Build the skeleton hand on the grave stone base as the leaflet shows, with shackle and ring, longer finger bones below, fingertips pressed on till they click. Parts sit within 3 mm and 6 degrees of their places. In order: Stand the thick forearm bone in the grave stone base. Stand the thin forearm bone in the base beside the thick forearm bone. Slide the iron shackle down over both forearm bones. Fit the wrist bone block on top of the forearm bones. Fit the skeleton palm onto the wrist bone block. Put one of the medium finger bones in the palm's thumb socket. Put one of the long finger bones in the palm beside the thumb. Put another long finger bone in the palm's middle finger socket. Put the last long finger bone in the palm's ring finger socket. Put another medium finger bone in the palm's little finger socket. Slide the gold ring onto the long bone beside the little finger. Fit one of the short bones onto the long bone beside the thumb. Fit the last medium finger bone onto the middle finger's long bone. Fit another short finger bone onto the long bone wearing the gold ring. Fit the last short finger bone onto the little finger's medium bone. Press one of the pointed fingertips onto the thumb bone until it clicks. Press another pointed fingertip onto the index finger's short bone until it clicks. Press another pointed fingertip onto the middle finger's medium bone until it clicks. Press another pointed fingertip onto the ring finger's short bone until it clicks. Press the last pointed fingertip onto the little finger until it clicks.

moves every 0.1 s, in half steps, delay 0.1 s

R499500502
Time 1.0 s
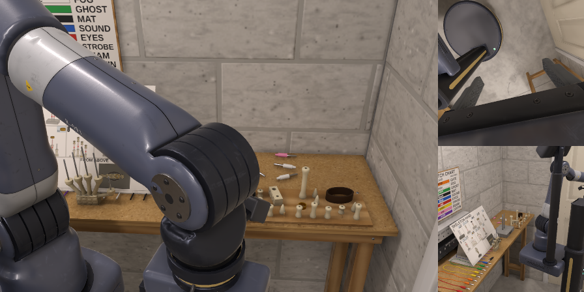C530 R499600317500600500595500468110e437516368

B500495500
B499481500
B498467500
B498460500
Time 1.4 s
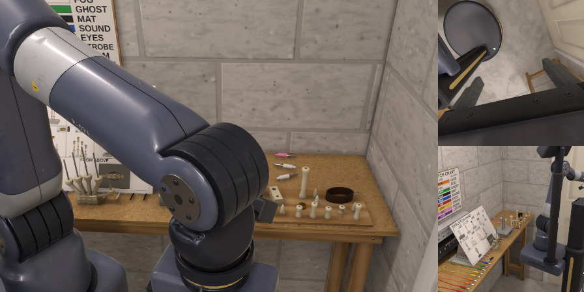C530 R502599315501600500595499468110e440516367

B498464500
R499498502 B499478500
hold
hold
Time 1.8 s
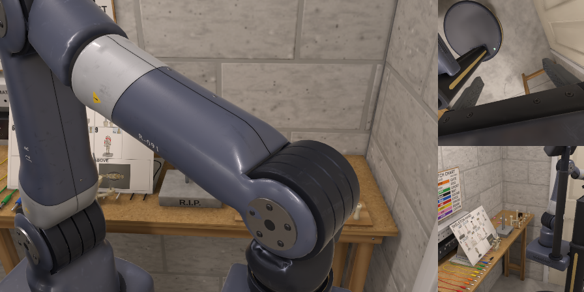C530 R516600310500600501595500468110e453516362

hold
hold
hold
hold
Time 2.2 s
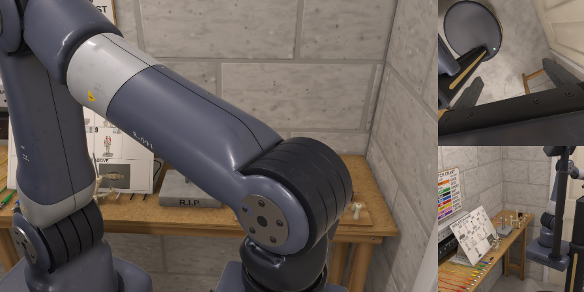C530 R515600310500600500595500468110e453516362

hold
R500492513500500500460
R500486527500500500460
R500486554500502500460
R500494580500504500460
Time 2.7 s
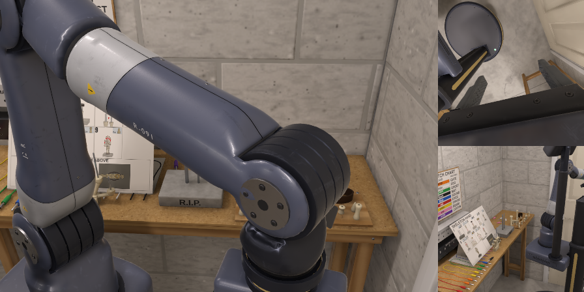C530 R515598314500600500595500468092e452516363

R501500599500504500460
R501504605500504500460
R500508609500506500467
R499512611500506500500
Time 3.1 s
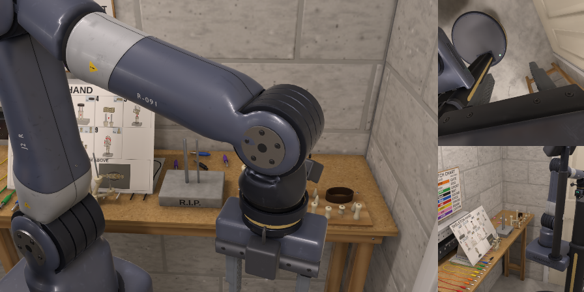C530 R515598335500600500594500465062e445514371

R500514609502506501500
R502514609503506499500
R502516609503508499500
R501516611500508500500
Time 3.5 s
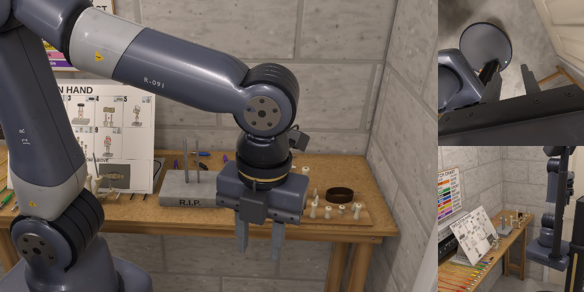C530 R515601359501600500592499460037e438514375

R502518607500508500500
R500518609502508501500
R502520609502508501500
R502520609503508499500
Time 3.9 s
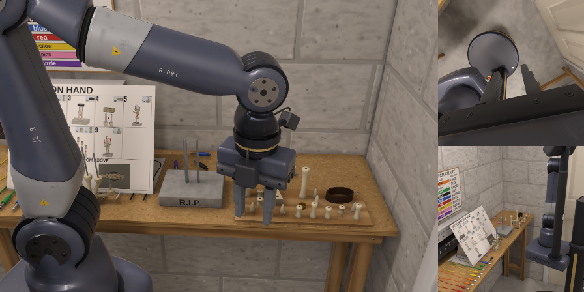C530 R515605382500600499589500455037e438514376

R502520609503508499500
R502522609502508501500
R502522607502508501500
R502522609502508501500
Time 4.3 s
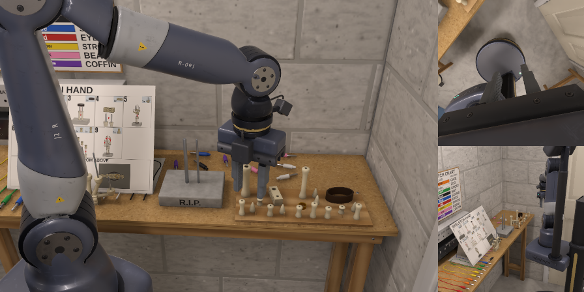C530 R516610405500600499586500449037e444514378

R502522607502508501500
R502524609502508501500
R502526607503506499500
R502526607503506499500
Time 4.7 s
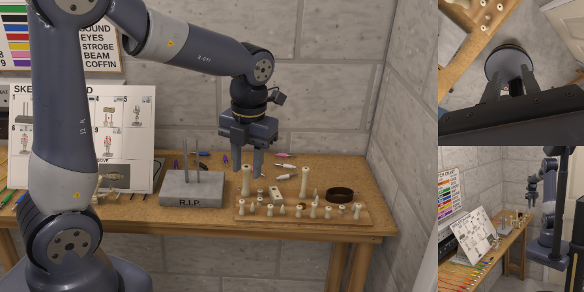C530 R516615429500600499583500444037e453516386

R502526607502506501500
R502528607500506500500
R502530607500506500500
R502532603502506501500
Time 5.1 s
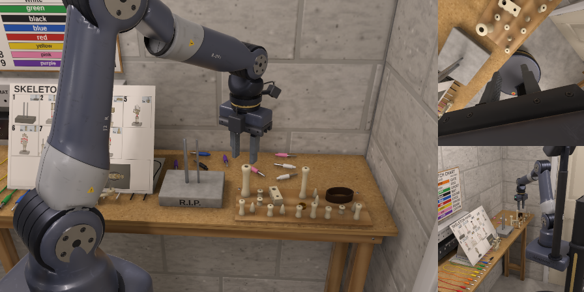C530 R516620452500600499581499441037e462520399

R502532595503506499500
R502532582
R501528559
R500522534
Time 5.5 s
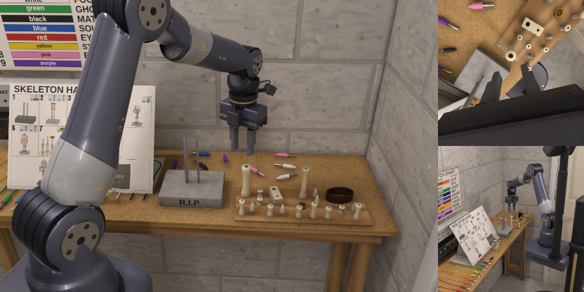C530 R516627471500600499579499438037e468528413

R502512513
hold
hold
hold
hold
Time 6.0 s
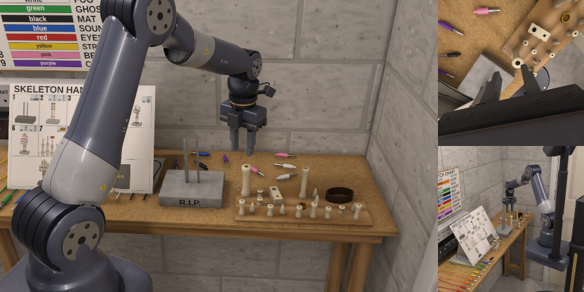C530 R517630474500600500579500438037e470530417

hold
R499498497
hold
R499498497
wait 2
R503512497
R506526494500502500500
R512540489
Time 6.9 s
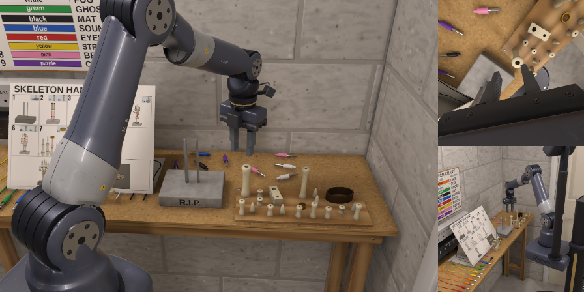C530 R517630474500600500579500438037e470530417

R515546486501502503500
R512548489
R504546495
R501534498
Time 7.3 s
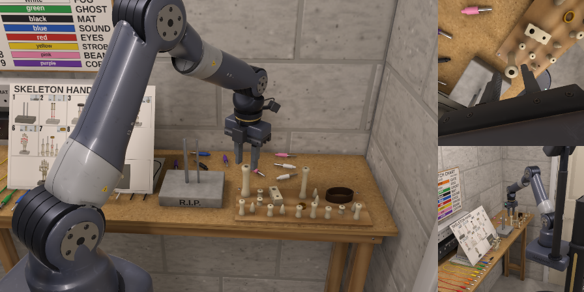C530 R519640472499600500578501437037e474534419

R501522498
hold
hold
hold
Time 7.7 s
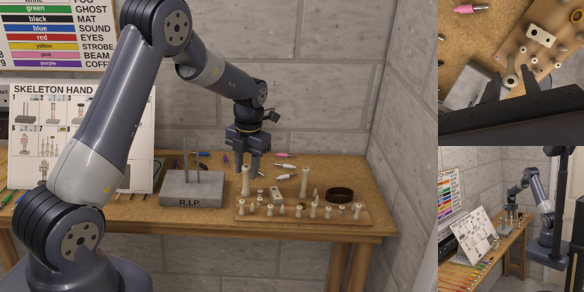C530 R520646472499600500578501437037e476536421

R499500497500500500463
hold
hold
hold
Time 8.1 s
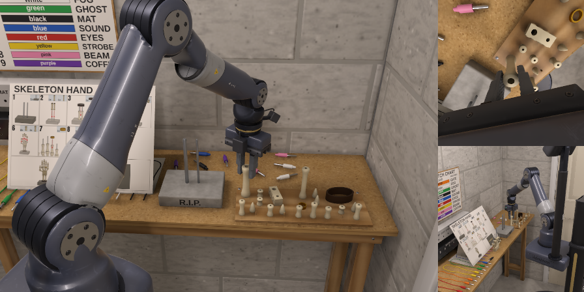C530 R520646471499600500578501437025e476536421

R498498499
hold
R500490500
R501478498
R499458497
R498434499501502498500
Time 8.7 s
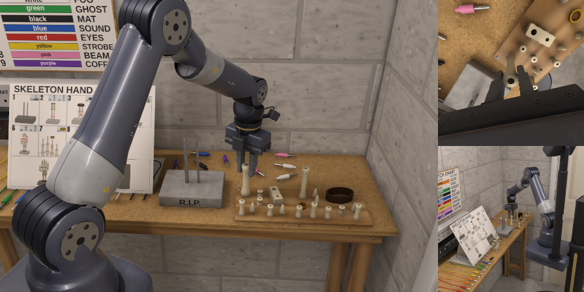C530 R520644472499600500578501437025e475535420

R491416501500504500500
R480404502500506500500
R467400504500508500500
R455404509500510500500
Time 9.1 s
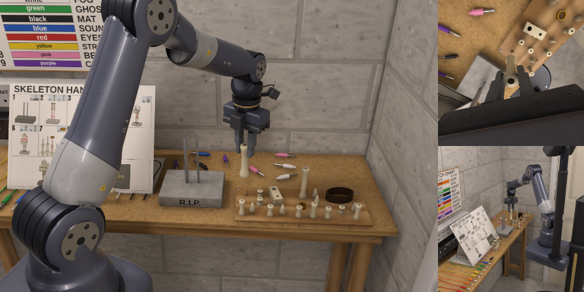C530 R518627472500600501576501435025e469529415

R444412512499512502500
R433420513499512502500
R424428516500510500500
R415438518500510500500
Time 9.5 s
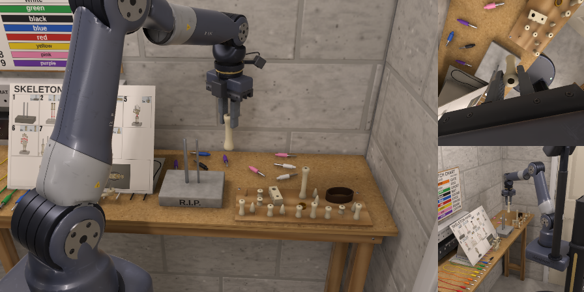C530 R506608474500600500570501429025e460523409

R415454518499510502500
R417470516499508502500
R433488513
R458504508502502501500
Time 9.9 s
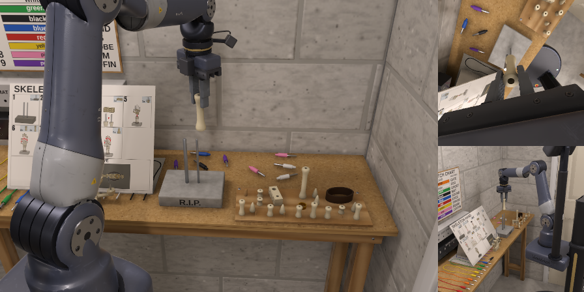C530 R490598478500600500566500425025e451520405

R480510502
R494506500
hold
hold
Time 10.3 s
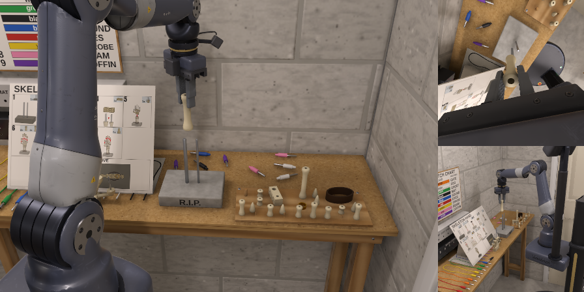C530 R481598480500600501565501424025e449519404

hold
R492508491498500499500
R485516487
R487518488
R492518491
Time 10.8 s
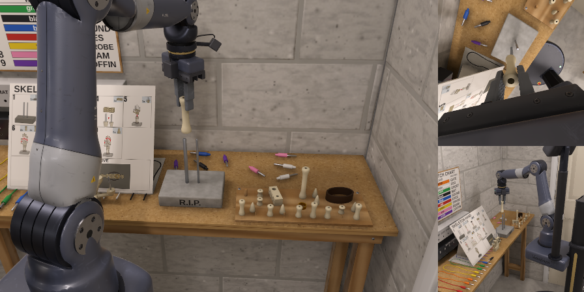C530 R480600479500600500565500424025e449519404

R495516494
R499512497
R501510498
R501510498
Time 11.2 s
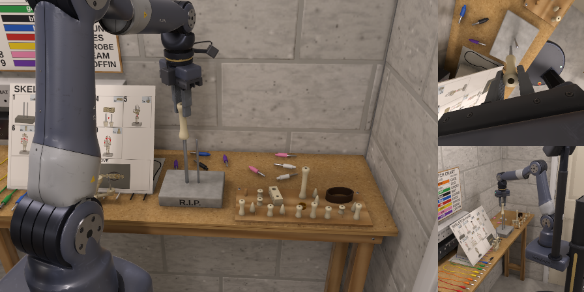C530 R479604478500600500564500424025e448519404

hold
hold
hold
R500510500
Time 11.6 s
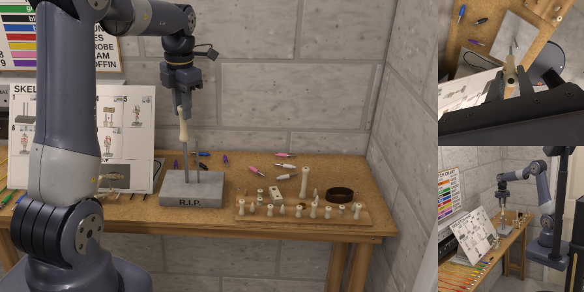C530 R479605478500600500564500424025e449519404

R500524500
R499540497
R499550497
R500558500
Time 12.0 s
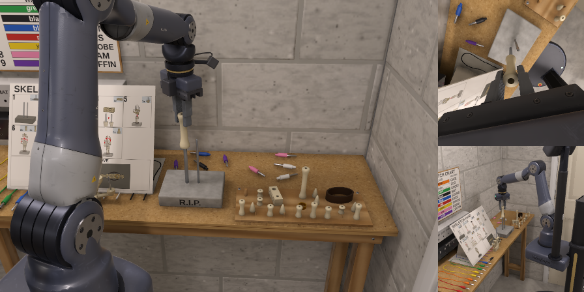C530 R479612478500600500564500424025e449520406

R500558500
R500558500
R499558497
R499558497
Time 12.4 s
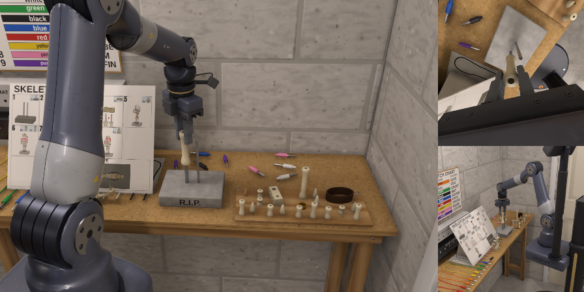C530 R479625478500600500564500424025e451522411

R499556497
R498548499
R498536499
R498524499
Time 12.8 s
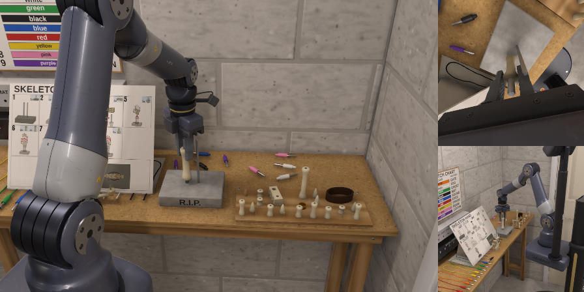C530 R479635478500600500564500423025e453525416

R498514499
hold
hold
R499500497499500502512
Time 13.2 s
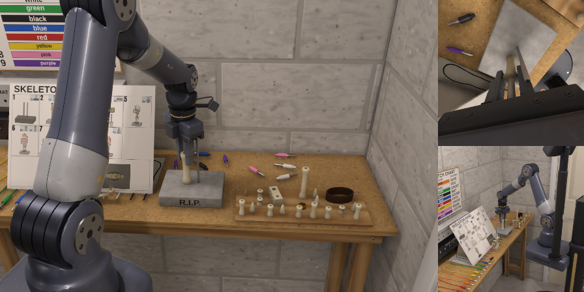C530 R479639478500600500564500423025e454526418

hold
R498500499500500500500
hold
R501496498
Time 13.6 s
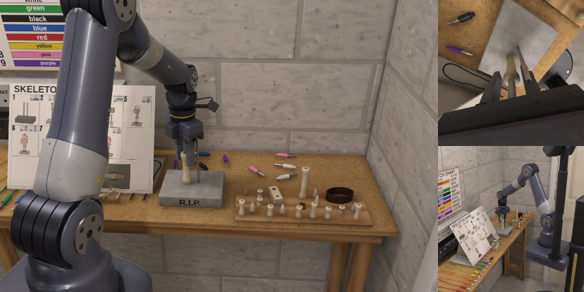C530 R479639478499600500564500423037e454526418

R501486498
R501470498
R501446498
R504426499
